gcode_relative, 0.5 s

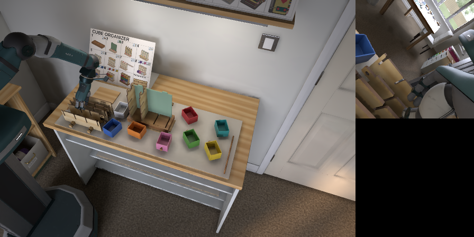R 185 454 117, -20 2 -98, 0 -100 -2, 15, tips 15 32 124, 21 62 125, 4 61 125. Base. Camera 917 -260 1108, -19 62 -76, 94 33 3

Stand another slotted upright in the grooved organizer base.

G91 G1 X-0.5 Y-0.5 Z0.4 A0.0 B0.0 C0.0 S15.1
